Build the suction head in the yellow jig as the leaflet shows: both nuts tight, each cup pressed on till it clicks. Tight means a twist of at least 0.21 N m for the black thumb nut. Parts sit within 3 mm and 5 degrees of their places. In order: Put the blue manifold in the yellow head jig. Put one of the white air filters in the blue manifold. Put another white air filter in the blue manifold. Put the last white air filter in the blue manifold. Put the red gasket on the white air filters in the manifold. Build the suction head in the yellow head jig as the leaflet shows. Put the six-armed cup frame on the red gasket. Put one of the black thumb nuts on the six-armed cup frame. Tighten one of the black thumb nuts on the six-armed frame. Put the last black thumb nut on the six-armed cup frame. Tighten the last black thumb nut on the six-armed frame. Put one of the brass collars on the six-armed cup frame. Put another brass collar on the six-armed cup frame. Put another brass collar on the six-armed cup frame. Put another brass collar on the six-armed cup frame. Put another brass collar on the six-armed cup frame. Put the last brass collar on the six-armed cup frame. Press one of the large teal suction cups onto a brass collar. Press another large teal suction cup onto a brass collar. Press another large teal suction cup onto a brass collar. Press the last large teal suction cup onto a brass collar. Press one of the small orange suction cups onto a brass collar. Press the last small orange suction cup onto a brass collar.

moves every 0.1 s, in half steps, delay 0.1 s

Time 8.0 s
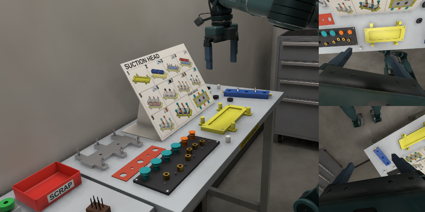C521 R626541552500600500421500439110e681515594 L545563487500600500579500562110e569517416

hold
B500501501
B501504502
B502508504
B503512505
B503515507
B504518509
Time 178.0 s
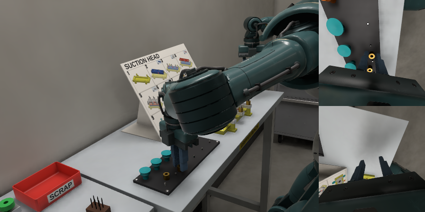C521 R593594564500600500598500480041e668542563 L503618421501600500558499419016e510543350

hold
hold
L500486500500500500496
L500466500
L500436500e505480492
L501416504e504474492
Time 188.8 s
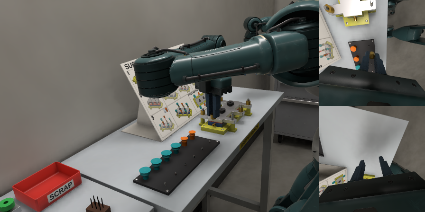C521 R593594564500600500598500480041e668541563 L535596460501600499559499419015e492542394

L568500575e515498616
L567500573e525506610
L557504564
L544510550
L525522527
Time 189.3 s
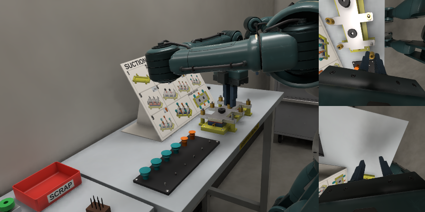C521 R593594564500600500598500480041e668542563 L552597479501600499559499419015e497544425

L508528510
L501518502
hold
hold
L500500500500500500490
L499504498
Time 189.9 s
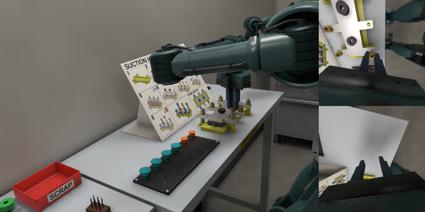C521 R593594564500600500598500480041e668542563 L554601482501600500559499419015e499547430

L499508498
L500510500
L500510500
L500510500
L500512500
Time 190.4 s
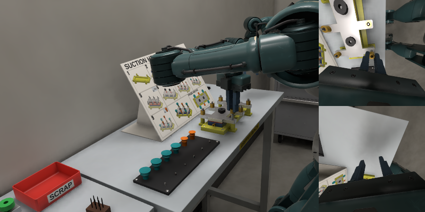C521 R593594564500600500598500480041e668542563 L554603482501600500559499419015e499548430

L500512500
L500510500
L500510500
L500510500
L500510500
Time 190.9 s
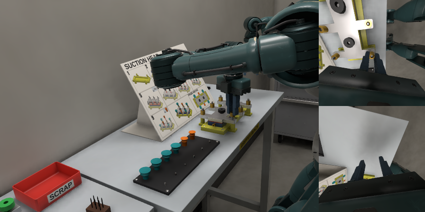C521 R593594564500600500598500480041e668542563 L554606482501600500559499419015e499549429

L500510500
L500510500
L500508500
L500506500
L500502500
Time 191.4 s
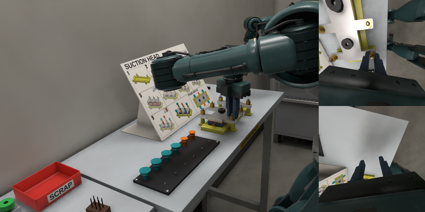C521 R593594564500600500598500480041e668542563 L554609482501600500559499419015e500551429

hold
hold
L500500500500500500515
hold
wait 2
L500494500
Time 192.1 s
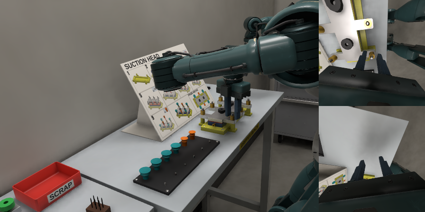C521 R593594564500600500598500480041e668542563 L554609482501600500559499419030e500551429

L499480498
L486476492500500500515
L467482480
L447490466
L430496453
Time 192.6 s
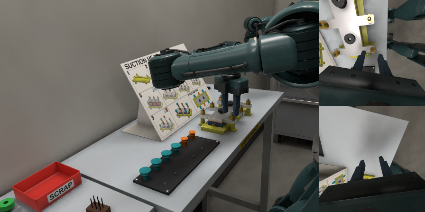C521 R593594564500600500598500480041e668542563 L550605479501600500559499419040e498548425

L421498448
L421500446
L419500447e491484405
L419502447e498480411
L419506447
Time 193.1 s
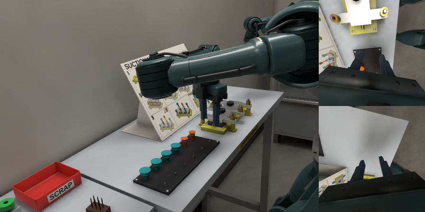C521 R593594564500600499598500480041e668542563 L529604465501600500559499419045e493545400

L419510448
L422516450
L426522450499498503500
L439522461
L459518475
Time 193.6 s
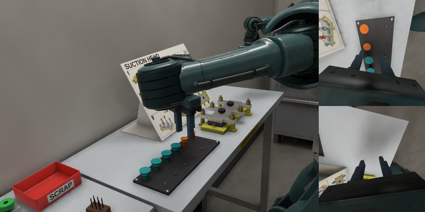C521 R593594564500600500598500480041e668542563 L510607452501600500559499419045e495544377

L478510487500500500500
L492504495
hold
hold
L500514500
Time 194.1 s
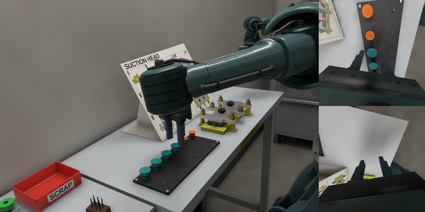C521 R593594564500600500598500480041e668542563 L502611447500600500559500419045e497544373

L500526500
L500530500
L501526502
L501516502
L500506500
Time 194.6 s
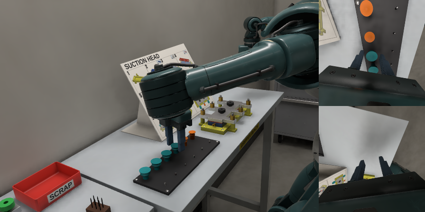C521 R593594564500600500598500480041e668542563 L502617447500600500559499419045e497546374

hold
L500500500500500500482
hold
hold
hold
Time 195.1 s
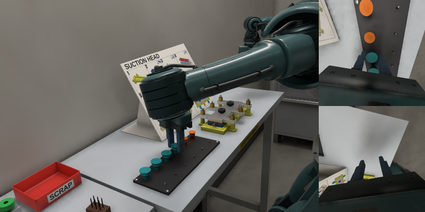C521 R593594564500600500598500480041e668542563 L502618447500600500559500419031e497547374

hold
L500498500500500500495
hold
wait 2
L500484500
L500462500e499478496
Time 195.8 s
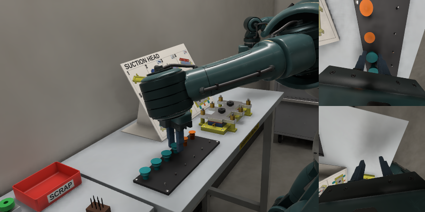C521 R593594564500600500598500480041e668542563 L502617447500600500559500419030e497547374

L500434500
L503414503
L516418520
L528438541
L541468566
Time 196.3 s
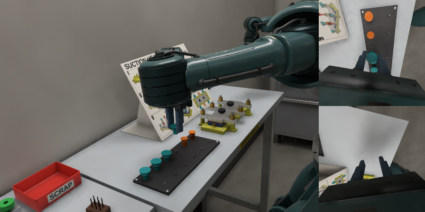C521 R593594564500600500598500480041e668542563 L503599449500600500559500420030e496540374

L550490584
L555498593e486496607
L557500592
L559500591
L559502591
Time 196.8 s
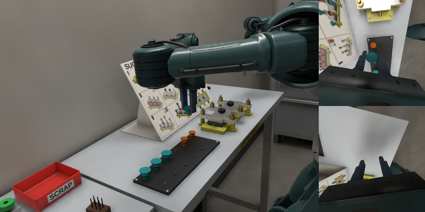C521 R593594564500600500598500480041e668542563 L516595471500600499559499420030e492538400

L557500592
L557500592
L556500590
L556500590e544494597
L556500590
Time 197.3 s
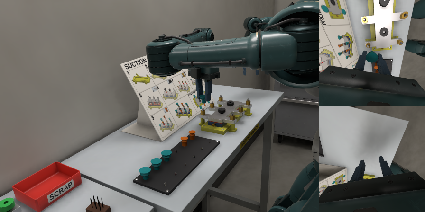C521 R593594564500600500598500480041e668542563 L532595497500600499559499420030e498540430

L557500592
L555500593
L554500589
L548504578
L539510565
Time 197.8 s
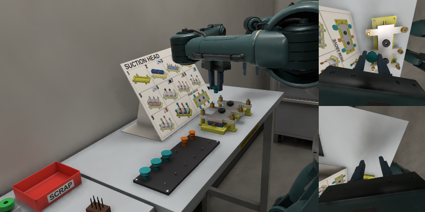C521 R593594564500600500598500480041e668542563 L548595522500600499559499420030e515540455

L523522539
L505530513
L497520503
hold
hold
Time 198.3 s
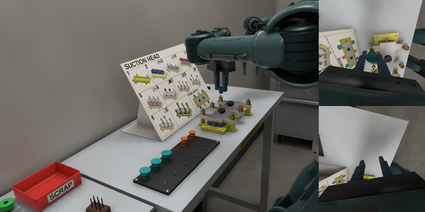C521 R593594564500600500598500480041e668542563 L553600531500600500559500420030e525542462

L499500498500500500490
L497504499
L497508499
L500508500
L500508500e501496502
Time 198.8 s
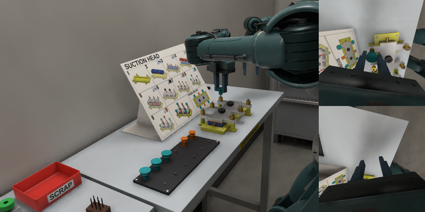C521 R593594564500600500598500480041e668542563 L553601531500600500559500420030e524543462

L500510500
L500510500500498500500
L500510500
L500510500
L500508500
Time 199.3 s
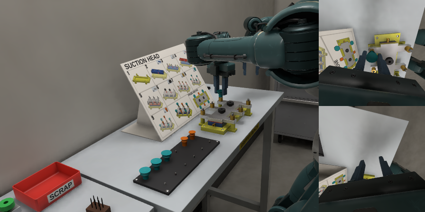C521 R593594564500600500598500480041e668542563 L553604531500600500560500420030e525543462

L500506500
L500506500
hold
hold
L500500500
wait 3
L500500500500500500515
hold
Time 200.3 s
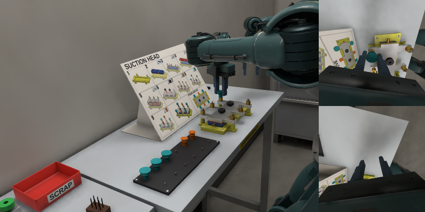C521 R593594564500600500598500480041e668542563 L553605531500600500560500420030e525544462

hold
hold
L500496500
L497486497
L488480485
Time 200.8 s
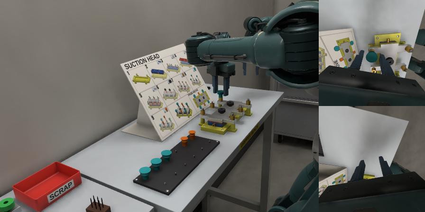C521 R593594564500600500598500480041e668542563 L553604531500600500560500420045e525544462

L467486463
L450494444
L436498430
L429500422e429494422
L426500420
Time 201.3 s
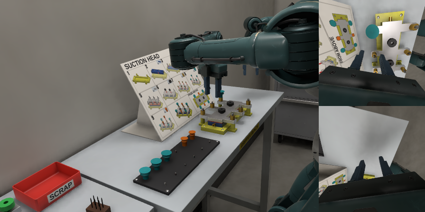C521 R593594564500600499598500480041e668542563 L541601517500600500560500420045e512543451

L426500420
L426500420
L428500420
L428500420e466490412
L428500420
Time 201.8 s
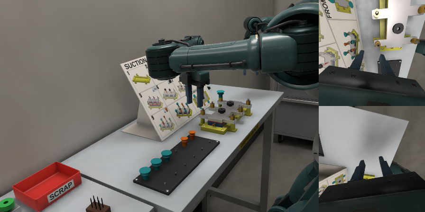C521 R593594564500600499598500480041e668543563 L521601495500600500560500420045e497542426

L428500420
L430500419
L429500417
L432500414
L440500411e505490409
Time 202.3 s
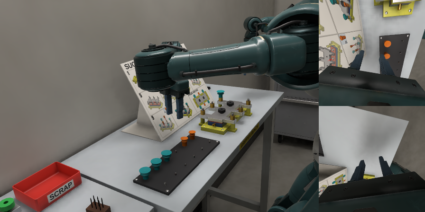C521 R593594564500600499598500480041e668543563 L501601472500600500560500420045e492541400

L450500410e511490409
L470504411e516492411
L489516410
L505534413
L511544424
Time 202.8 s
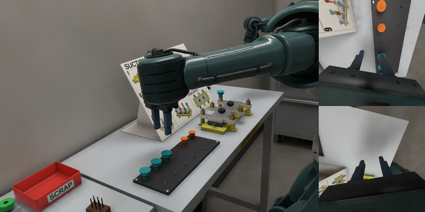C521 R593594564500600499598500480041e668542563 L492603447500600500560500420045e496539374

L508538446
L504526469
L502512489
hold
hold
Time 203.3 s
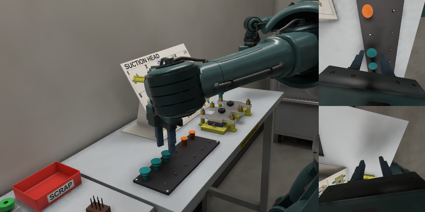C521 R593594564500600500598500480041e668542563 L494611436500600500560500420045e501541363

L500512500
L500526500
L500530500
L500526500
L500516500
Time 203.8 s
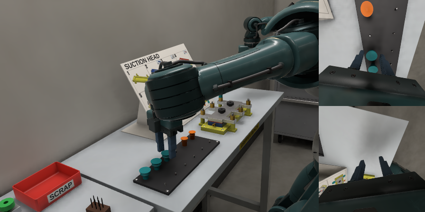C521 R593594564500600500598500480041e668542563 L494616436500600499560499420045e501543364

hold
hold
L500500500500500500482
hold
hold
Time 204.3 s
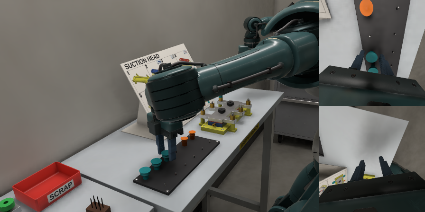C521 R593594564500600500598500480041e668542563 L494617436500600499560499420038e501544364

hold
hold
hold
L500500500500500500495
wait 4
L500482500
L506464504
L525452521
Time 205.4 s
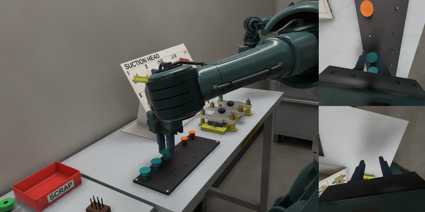C521 R593594564500600500598500480041e668542563 L494615436500600500560500420030e501543364

L545448541
L559450557e476488556
L568454565e473488572
L573456567e474490582
L574458569e478486591
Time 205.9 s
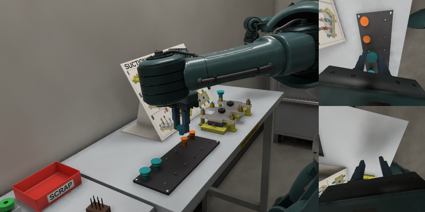C521 R593594564500600500598500480041e668542563 L509601450500600499560500420030e496540375

L574460569
L575462571
L577466570
L577470570
L577474572
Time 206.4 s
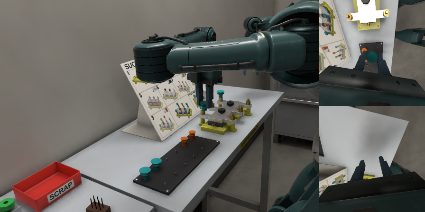C521 R593594564500600500598500480041e668542563 L530591470500600499560499420030e492537402

L578478574
L578486574e532488605
L580494573e542490604
L578508574e548498597
L577518572
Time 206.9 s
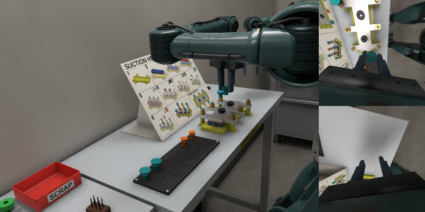C521 R593595564500600500598500480041e668542563 L551587490500600499560499420030e499533432

L575528573
L575536571
L571540568
L562540560
L544534544
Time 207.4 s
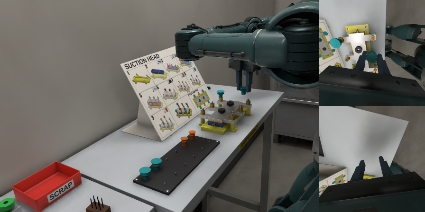C521 R593594564500600500598500480041e668542563 L572595510500600499560499420030e517538456

L524526525
L508516510
hold
L500500500
hold
L500500500500500500490
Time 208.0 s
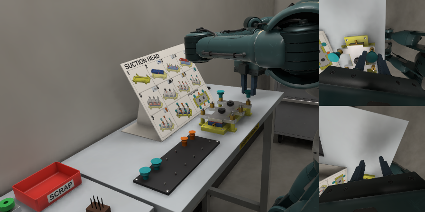C521 R593594564500600500598500480041e668542563 L577600514500600499560499420030e524541462

L499504498
L499506498500498500500
L500508500
L500510500
L500510500
